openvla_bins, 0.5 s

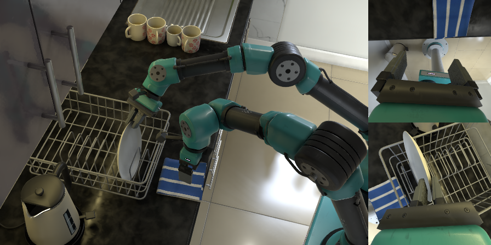R -165 0 1490, -53 84 15, -83 -54 14, 14. L 27 126 1353, -5 65 75, 45 -66 60, 94. Camera 1325, 5 -65 -75

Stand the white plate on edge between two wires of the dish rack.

140 109 124 128 128 128 208 128 128 128 128 128 128 255
